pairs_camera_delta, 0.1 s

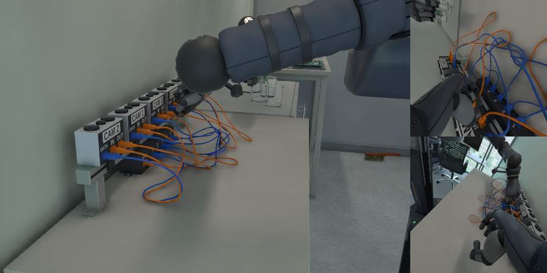R 159 -165 1338, 16 96 23, -33 27 -90, 16, tips 17 25 107, 17 69 108, 6 43 74, -10 41 66, -21 40 59. L -79 -54 1098, -67 72 19, -21 6 -97, 0, tips 17 -38 106, 20 -54 108, 6 -45 63, -10 -43 56, -22 -42 51. Base. Camera 397, 1 -95 -31

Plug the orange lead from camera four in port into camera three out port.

R: position x=+0 y=+0 z=+0 grip=+1 thumb thumb_x=+1 thumb_y=+0 thumb_z=+0 index index_x=+0 index_y=+0 index_z=-1 middle middle_x=+0 middle_y=+0 middle_z=+0 ring ring_x=+0 ring_y=+0 ring_z=+0 little little_x=-1 little_y=+0 little_z=+0 | L: position x=-11 y=-1 z=+2 rotation rx=+0.0 ry=+0.0 rz=+0.1 thumb thumb_x=+1 thumb_y=-7 thumb_z=-3 index index_x=+1 index_y=+7 index_z=-4 middle middle_x=+0 middle_y=+0 middle_z=+0 ring ring_x=+0 ring_y=+0 ring_z=+0 little little_x=+0 little_y=+0 little_z=+0 | base forward=+0 left=+0 turn_left=+0.0
